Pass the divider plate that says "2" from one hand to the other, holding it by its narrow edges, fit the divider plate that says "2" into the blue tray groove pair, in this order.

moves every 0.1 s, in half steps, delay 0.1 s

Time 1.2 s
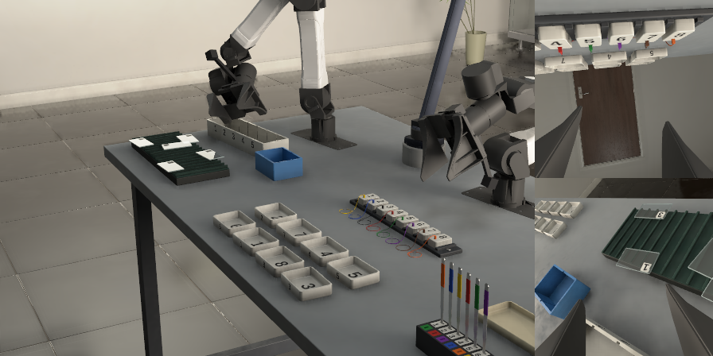C519 R467635773482546413409525532075 L573635643423535447545470416075

hold
R500500500503498501500
R499500498504496505495
R499500496507492510500
R502502493513486515494
R502502493518480522500
R504504492521476525500
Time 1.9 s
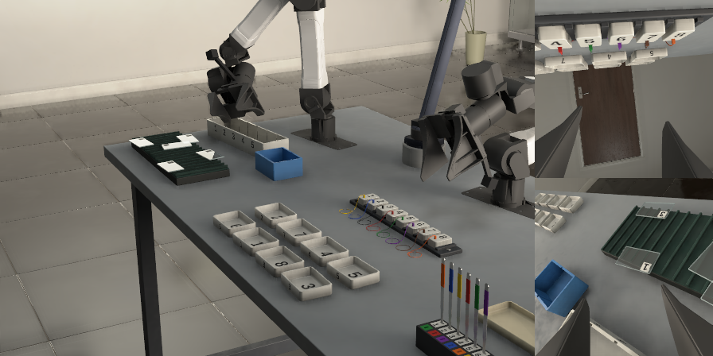C519 R467635772484549414406520529067 L573635643423535447545470416075

R504506492524474528500
R504506492524474528495
R502506493524472528500
R500506494524472528500
R498506494524472528500
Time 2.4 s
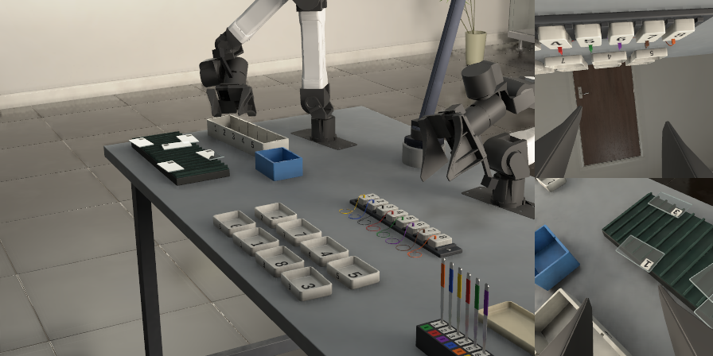C519 R468636770490560421401497510062 L573635643423535447545470416075

R496506495522472529495
R497508497522472529500
R495506497522472529500
R495506497522472529500
R492506501522470529495
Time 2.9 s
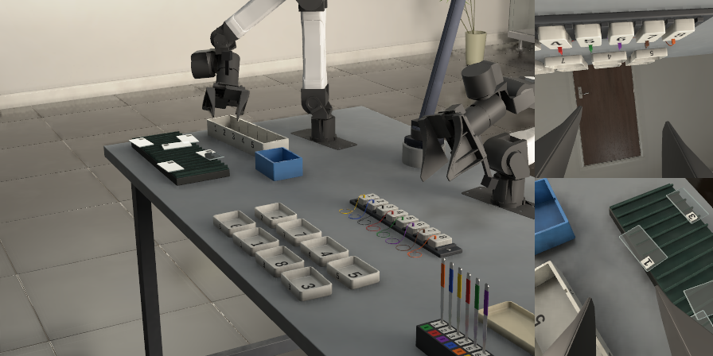C519 R468638769492571430404475486057 L573635643423535447545470416075

R490506501524470528500
R488504502524470528500
R487504500522470529500
R486504502522470529497
R484502503522470529500
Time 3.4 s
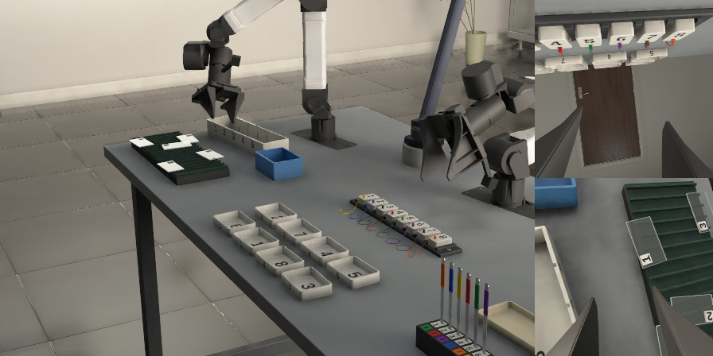C519 R466640769491581442418461459052 L573635643423535447545470416075

R480500504522472529500
R478500503522472529500
R475500502522470529500
R475498502522470529500
R474498504522470529500
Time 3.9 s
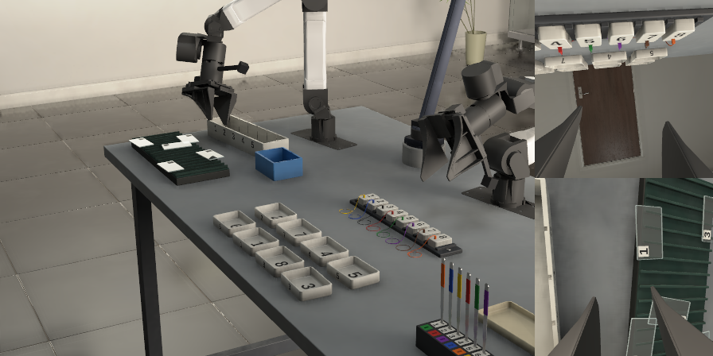C519 R462641770486588454440455434049 L573635643423535447545470416075

R474502504521472527500
R470502504521470527500
R466500500523470526500
R466500498523472526500
R466502498523472526500
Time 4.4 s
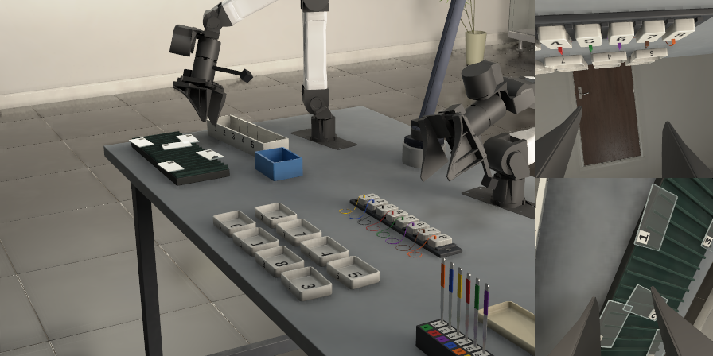C519 R456642770476591465467459415049 L573635643423535447545470416075

R466502498523472526500
R463502497523472526500
R463502495523472526500
R462508493523472526500
R462512493523472526500
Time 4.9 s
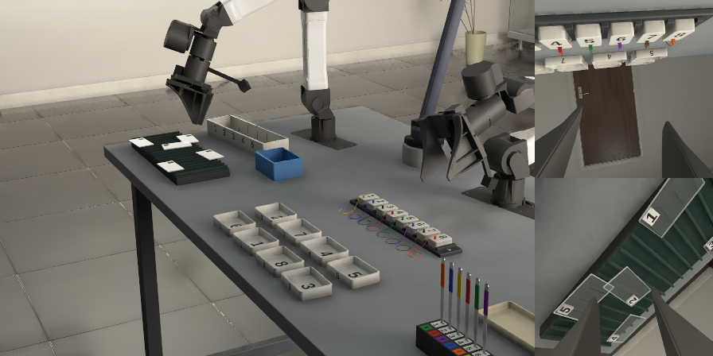C519 R449642770464590475495472404049 L573635643423535447545470416075

R464516493525472526500
R466520492525474526500
R470524491524476522500
R472526492521480520500
R479522494516484516500
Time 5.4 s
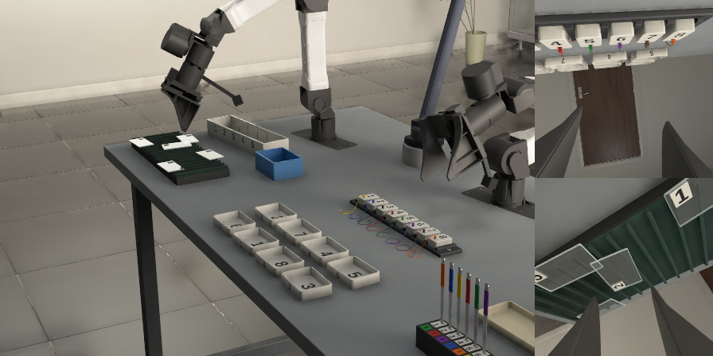C519 R441645768450585483520492402049 L573635643423535447545470416075

R488518495512490511500
R492512496506494504500
hold
R502506499502498499500
hold
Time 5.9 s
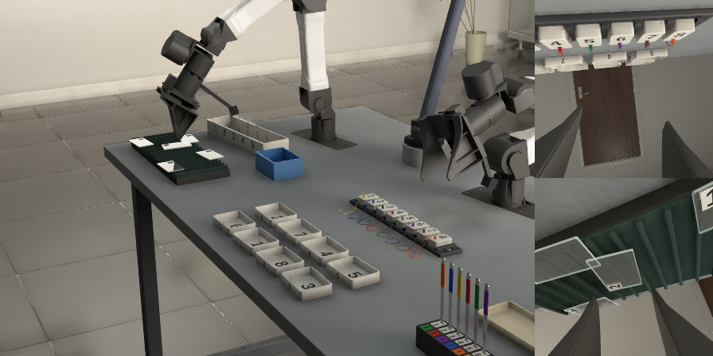C519 R437648767445582485527501404049 L573635643423535447545470416075

hold
R500506500502498499500
R501508502503496501500
R503514501505494503500
R504522501505492503500
R503524501
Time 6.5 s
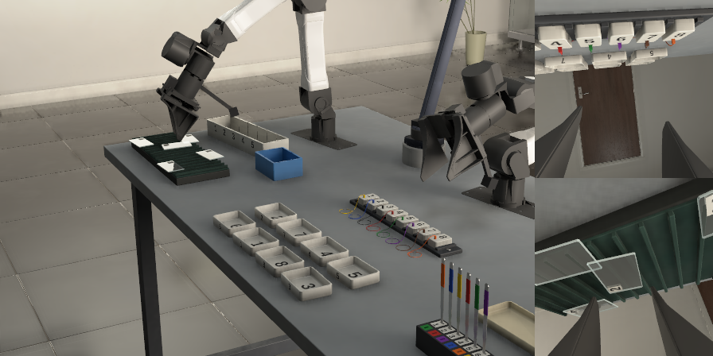C519 R437649767444582485529503404049 L573635643423535447545470416075

R500526500503496501500
R498524501
R501520502
R502514499
hold
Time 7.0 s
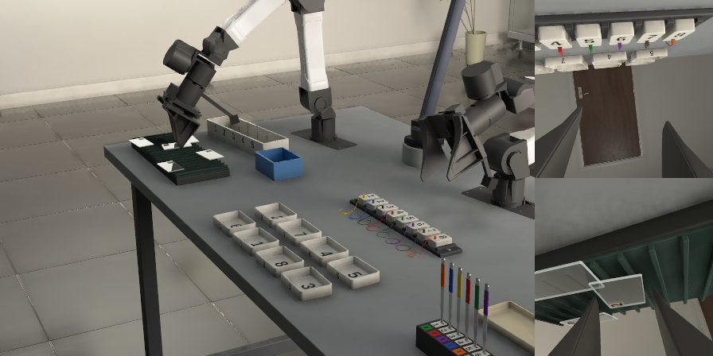C519 R437654768444581485532505405049 L573635643423535447545470416075

R502508499500500500497
hold
R503510501501500497497
hold
R503510497499498498497
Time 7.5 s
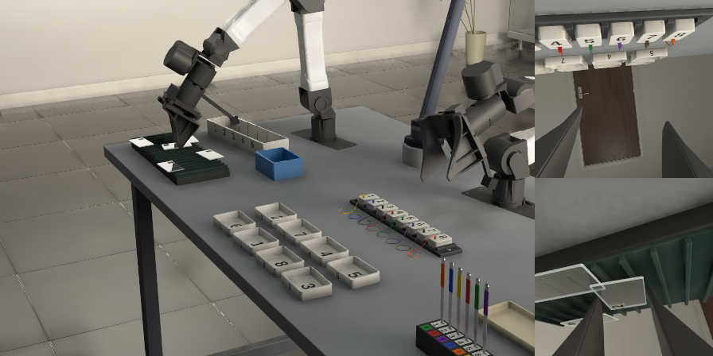C519 R437654768443581486531505405043 L573635643423535447545470416075

hold
R505510496501498497497
hold
hold
hold
R504494499499500496500 L498498501500502500500
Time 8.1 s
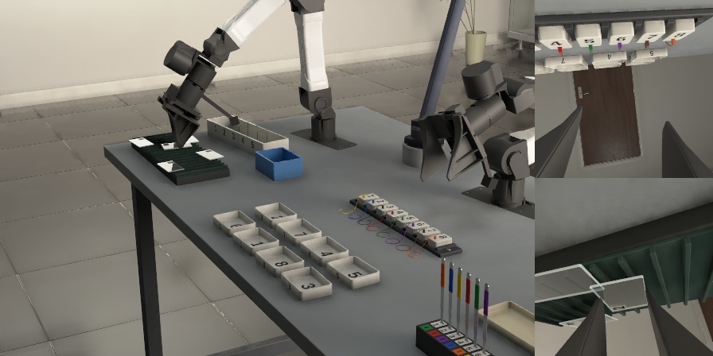C519 R437654767443581485532505405039 L573635643423535447545470416075

R506478494496500495500 L494496502
R517460480491502490500 L492494502497504499500
R525448473483506487500 L492488501497506497500
R534448462477510482500 L490484501495508497500
R542458455474512477500 L484480503495510497500
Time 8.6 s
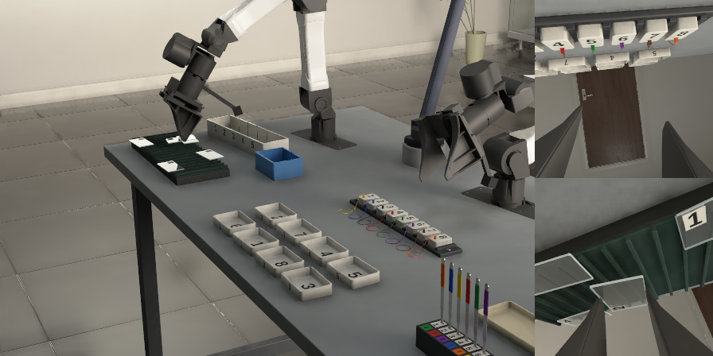C519 R441648764450584481530496405039 L571635643422536449541468415075

R552476452474512471500 L484480501492510496500
R554490453472514467500 L480476502492512494500
R555496455474516466500 L475474506491516492500
R553498456476516466500 L471470507491518492500
R554498457478516465500 L467468509489520491500
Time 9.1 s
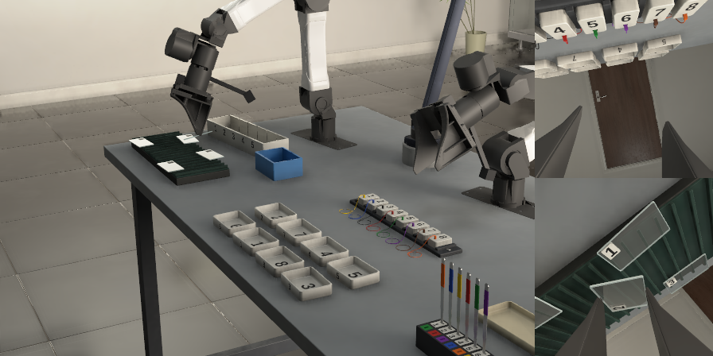C519 R453645754468589467514470406039 L567631644419537455531462413075

R552496460480516464500 L463466510487522492500
R551490463480518464500 L456464514486524490500
R551488463482518464500 L453464517486526490500
R550486465483518461500 L447462524484528490500
R548486466485518461500 L445464524482530491500
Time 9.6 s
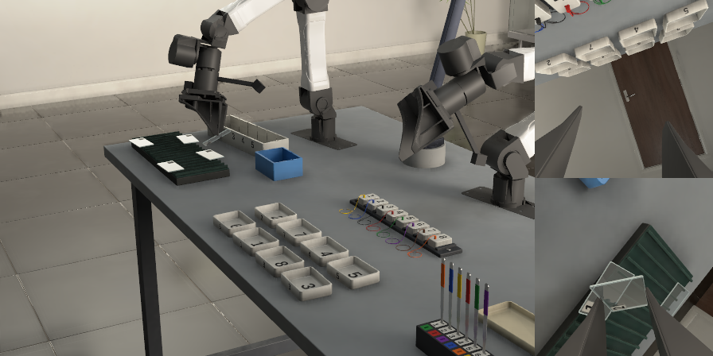C519 R465643745488589456490455411039 L558624647415541466512451413075

R546484468488518462500 L440462530482530489500
R545482469488518462500 L441462532480530490500
R543480471490518461500 L438464541480532490500
R542480474491518459500 L437472546482532489500
R542480474493518458500 L438472549480532490500
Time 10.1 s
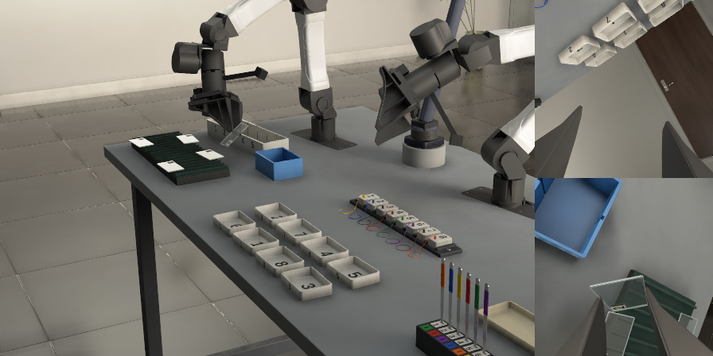C519 R476639738509585448463454419039 L544616655412544481486439422075

R538478473493518460500 L441470553480530492500
R536474476493518460500 L444472560480530492500
R533474479495518459500 L446474566479532492500
R531474479497518459500 L449476571479532492500
R531476478499518458500 L451478577479532494500
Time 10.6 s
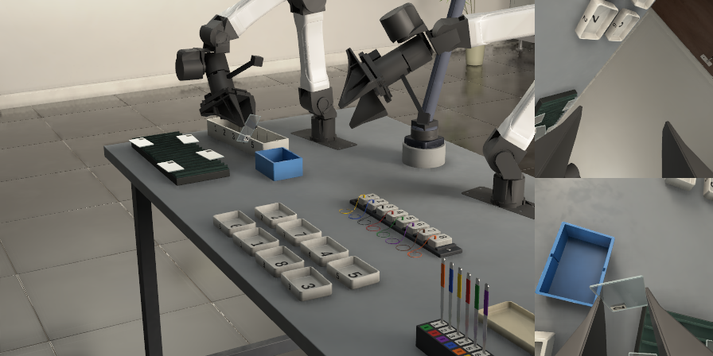C519 R484634733527576441438467429039 L531610669412548496464429439075

R529476478499518458500 L454480584479530494500
R527476479499518458500 L457484588477530495500
R525476481502518460500 L458488591478532497500
R524476484502516460500 L461490593480530498500
R522478484503516457500 L463494594480530498500
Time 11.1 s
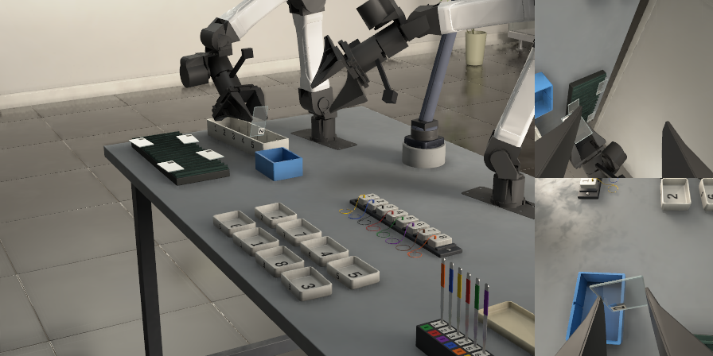C519 R490628728540565436421489439039 L520606689415551510449423462075

R518478484503516457500 L466496591480526498500
R516478484505514458500 L468500584483524499500
R514480485505514458500 L468500578485522501500
R512478486505514458500 L472504568488520502500
R510478484506514460500 L474504561488516502500
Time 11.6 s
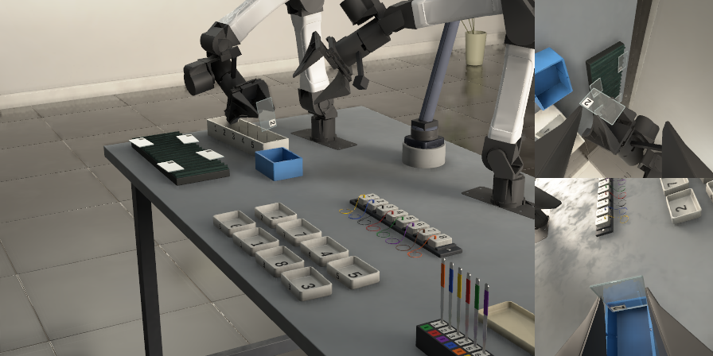C519 R494623725552552432416518449039 L513605709418554520443420484075

R510478486506514460500 L477506554490512501500
R508480487508512460500 L476506548492512502500
R507484489507512464500 L477510541494510502500
R506488492507510468500 L477512533496508501500
R504490494505506477500 L480512528
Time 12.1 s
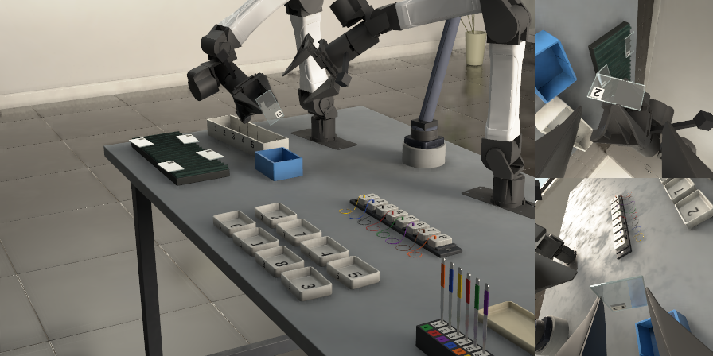C519 R496618722558540429420545460039 L508608719420555524442418495075

R503492497503504484500 L481510521
L485506513
R501498497 L487502506
L493500504
L496500506500502500500
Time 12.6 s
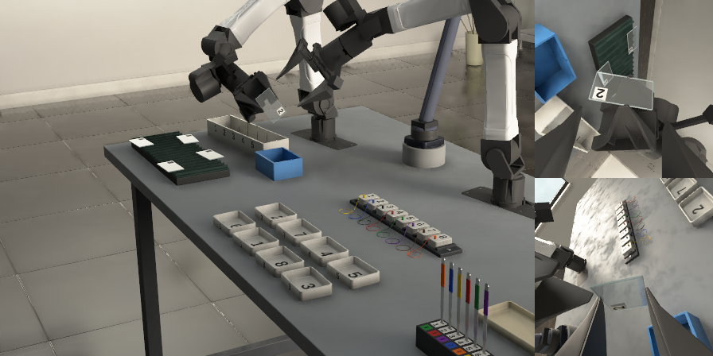C519 R496617721560536428423552463039 L504610722420555525442418495075

L497498505
hold
hold
L497506503
L496510508503502501500
L493514511505502503500
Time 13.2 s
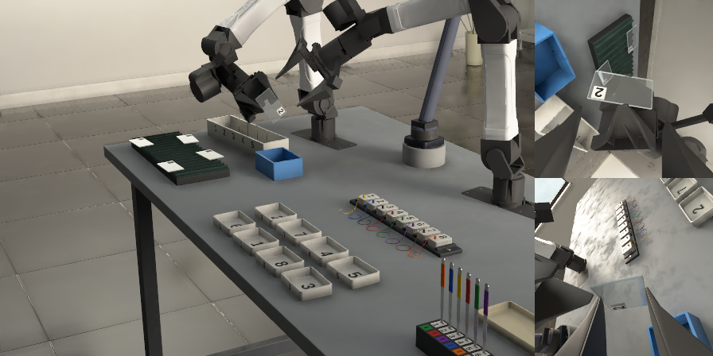C519 R496617721560536428423552463039 L504610723420555525442418496075

L490518514508502504500
L487522513508500504500
L485524511508500504500
L487520504
L491516505
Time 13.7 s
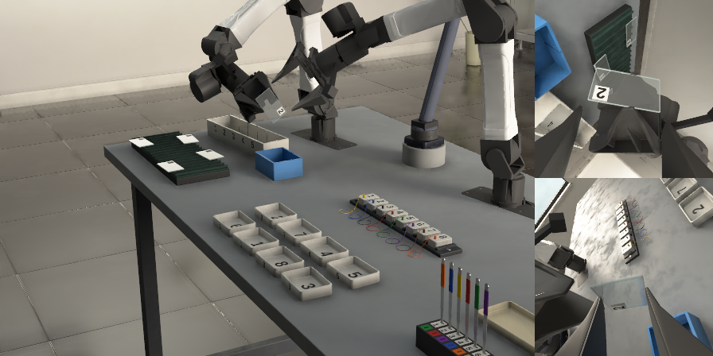C519 R496617721560536428423552463039 L502613725418550529446417491075

L494510500502500499500
hold
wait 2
L497506499500500500500
L493504498
L491506497
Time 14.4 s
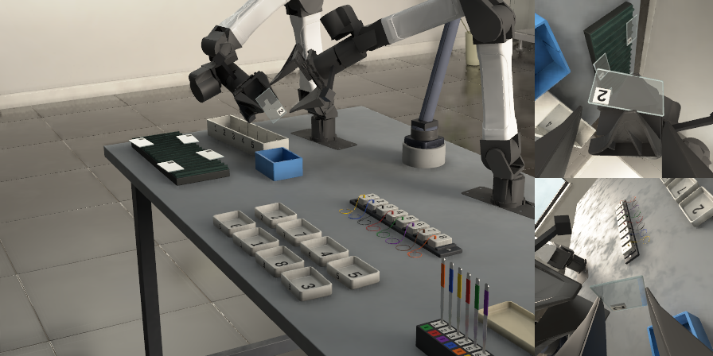C519 R496617721560536428423552463039 L501614725418549529446416491075

L486508494
L486504496
L489500497
L492498501
L494498500501500502497
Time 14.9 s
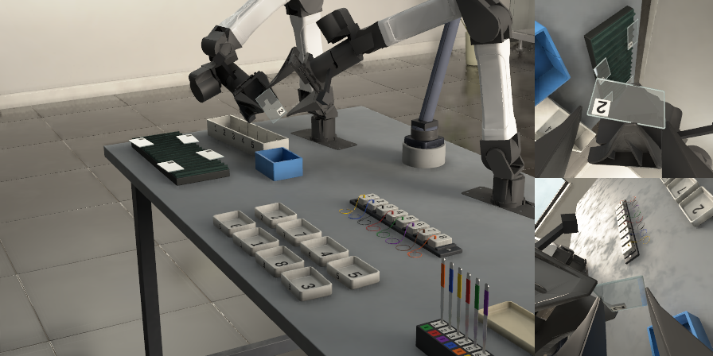C519 R496617721560536428423552463039 L499615724419550529445417491075

hold
L496502501500500500497
hold
L495502497500500500497
hold
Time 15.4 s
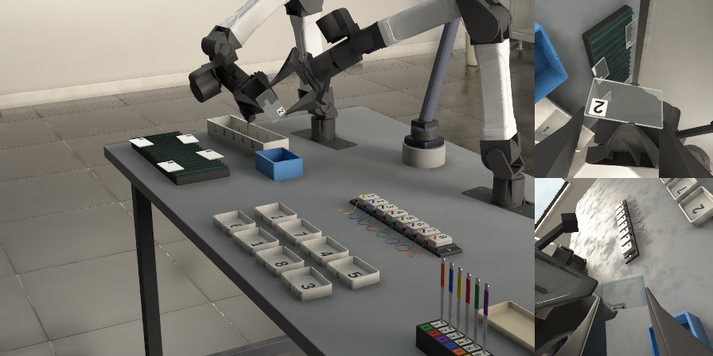C519 R496618721560537429423552463039 L499615724418550529446416490070

hold
hold
R501498497499500498519
hold
hold
hold
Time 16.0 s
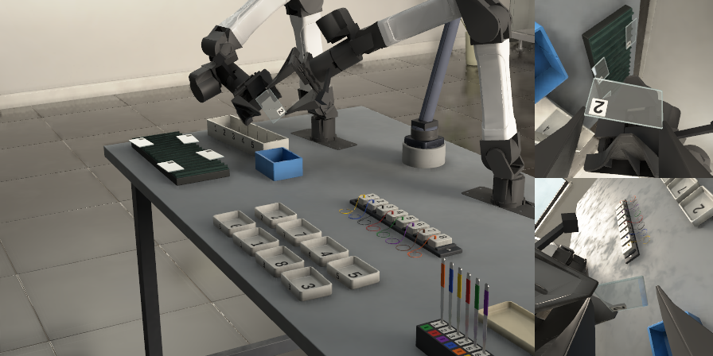C519 R496618721560537429423553463058 L498615724418550529446416490069

R497498503
R492502513498502501500
R481502527499506503500
R466500545500512506500
R455500561501520510500 L494504502501500497500
R447502572502526514500 L493510504502500493500
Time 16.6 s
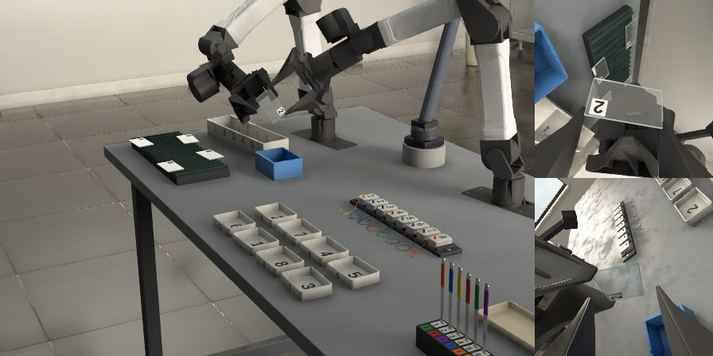C519 R493617726556537426421551465058 L498615724418550529446416490069

R445500577503532516500 L490516507506500486500
R447498576504534518500 L487520511512500477500
R455498569505532515500 L483524514516500472500
R462502558506528513500 L484528516518498465500
R472502545506522511500 L488532514519496460500
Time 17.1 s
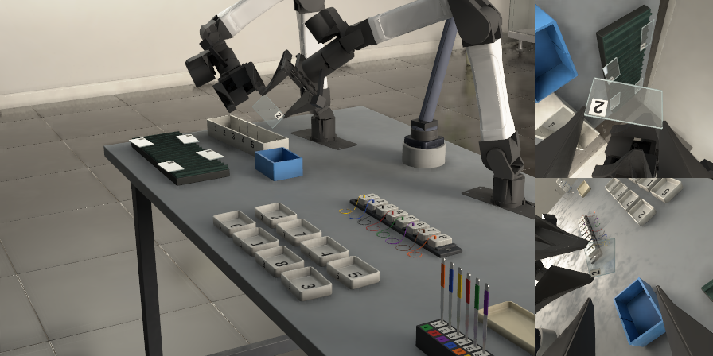C519 R480617743532544416410541488058 L496619726425558533436425486069

R481502531502516508500 L491532511519494460500
R489500518501510504500 L496532508519494460500
L502532506519492460500
L506530504518492458500
L510530505518490458500
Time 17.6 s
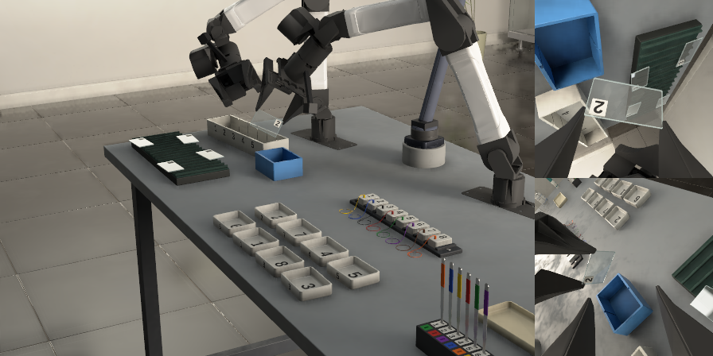C519 R476618749519547414407537499058 L495626729445573540417451473069

L512530505519488460500
L514530504519488460500
L516528503517488461500
L515528501516488463500
L515524501512490471500
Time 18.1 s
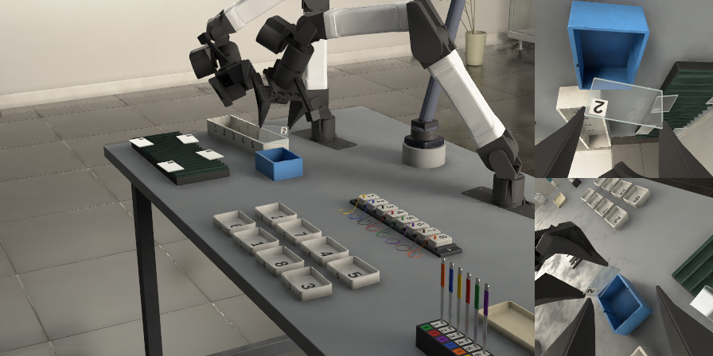C519 R476618749519547414407537499058 L497632730466581548409484461069

L511520501508492479500
L507512502505496488500
hold
L500504500501498497500
hold
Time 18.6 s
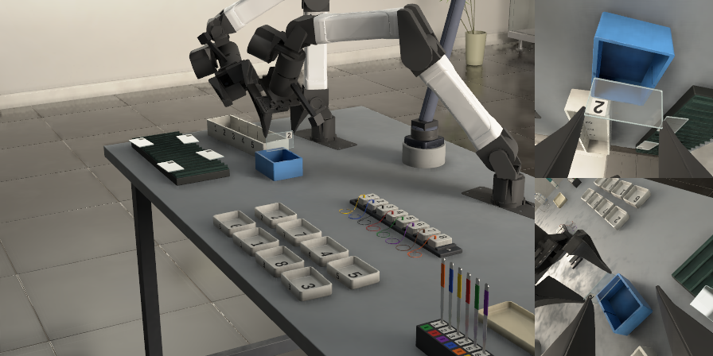C519 R476618749519547414407537499058 L500636731475582551410500456069

hold
L499504503504500499500
L496504506506502500500
L495510512509504501500
L494512514509504503500
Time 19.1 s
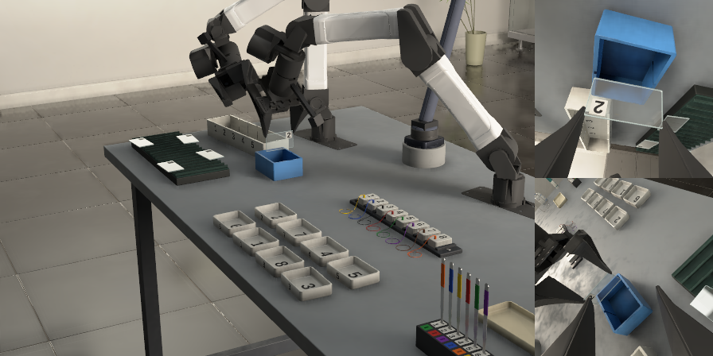C519 R476618749519547414407537499058 L499636731475581553410501456069

L495514512508504504500
L496508508
L496500501503502503500
hold
hold
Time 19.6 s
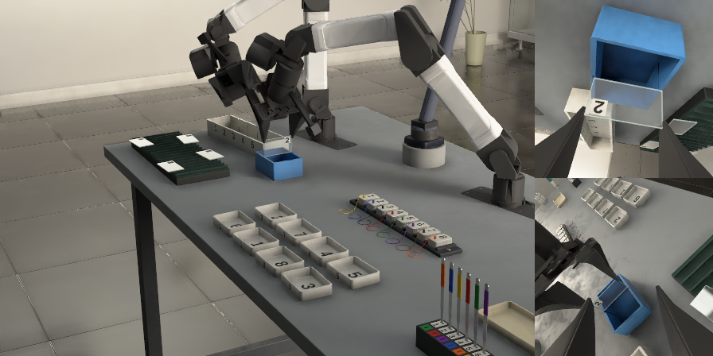C519 R476618749519547414407537499058 L499639733475578557409502458069

L501492502503500501500
L500492500
hold
L501494502501502502500
L501494504501502504500
L500496500
L499500498
L500502500
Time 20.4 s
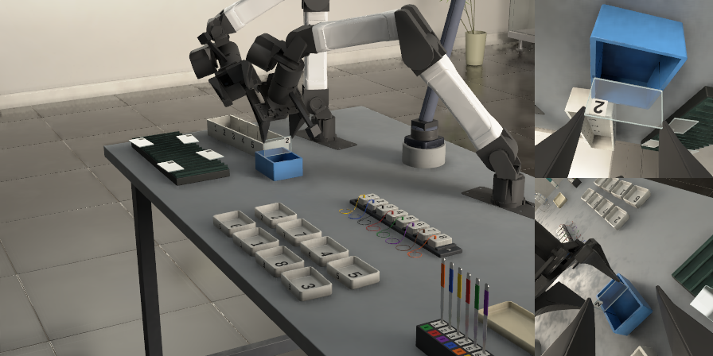C519 R476618749519547414407537499058 L499639734475578558409501459069

L501502504
hold
L500498500
L501496502
hold
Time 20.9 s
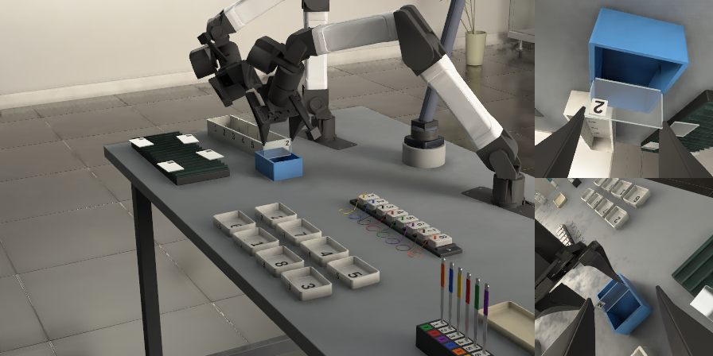C519 R476618749519547414407537499058 L499641734475578558409501459069

hold
L500496500
L501500502
L500506500
L498512501500502500500
L501518502
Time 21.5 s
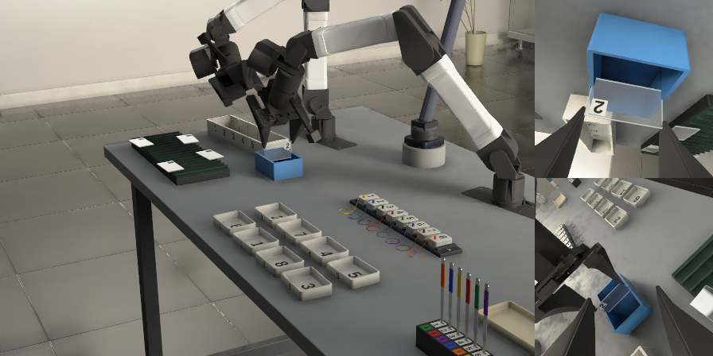C519 R476618749519547414407537499058 L499643734475578558409501459069

L500524500
L500528500
L503524503
L500518500
L499514498
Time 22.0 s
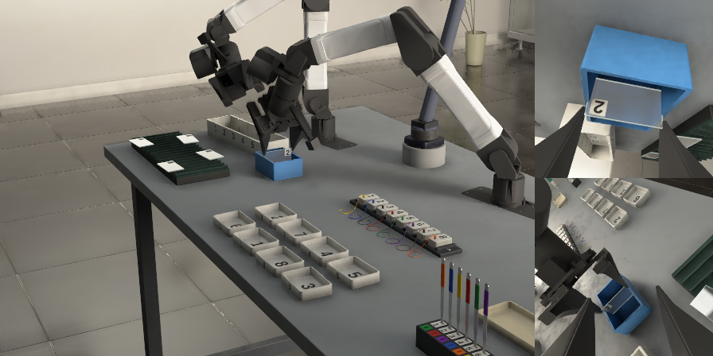C519 R476618749519547414407537499058 L499647734475578558408501460069

hold
hold
L501508502501500497506
hold
hold
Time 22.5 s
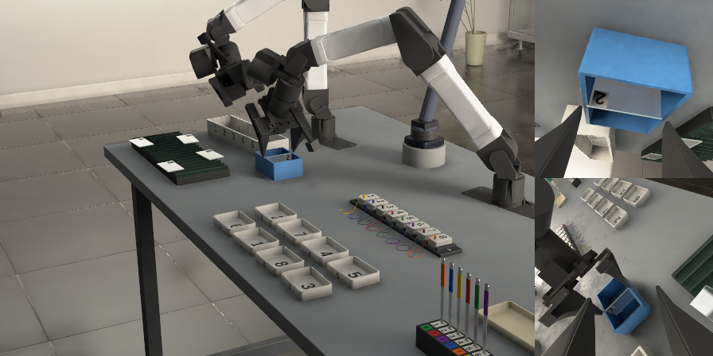C519 R476618749519547414407537499058 L499648734475578558409501459075

hold
L501496502500500500500
L500480500
L508458491501500502500
L522434489
L538418481501500502500
L556416471
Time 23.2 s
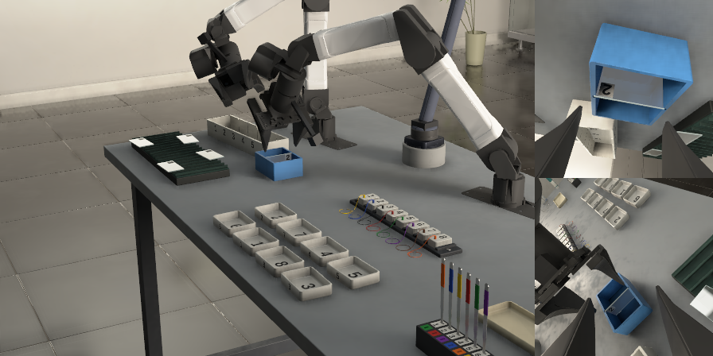C519 R476618749519547414407537499058 L501642733476578558408501460075

L569426465
L576442463
L570460469
L554476478
L534488487
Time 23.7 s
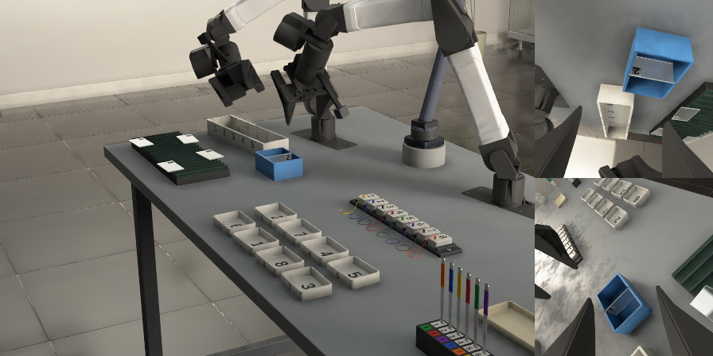C519 R476618749519547414407537499058 L515627726475577558409500459075

L517494493
hold
hold
hold
hold
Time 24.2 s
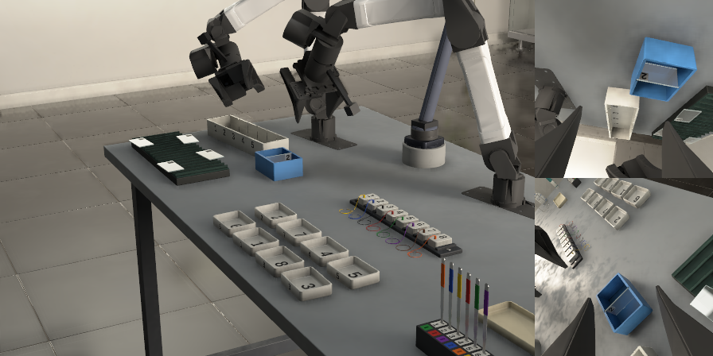C519 R476618749519547414407537499058 L519626724475578558409501459075

hold
hold
hold
hold
hold
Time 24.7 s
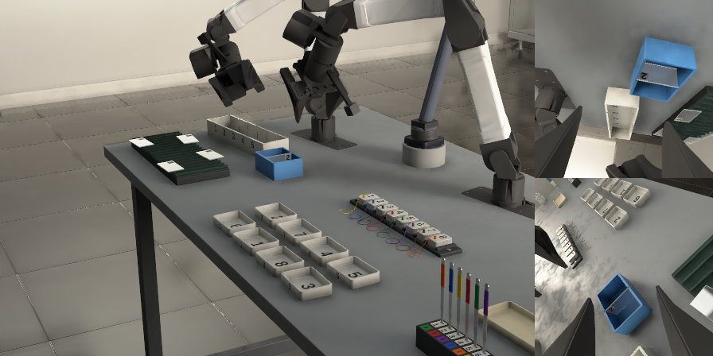C519 R476618749519547414407537499058 L519626724475578558409501459075

done
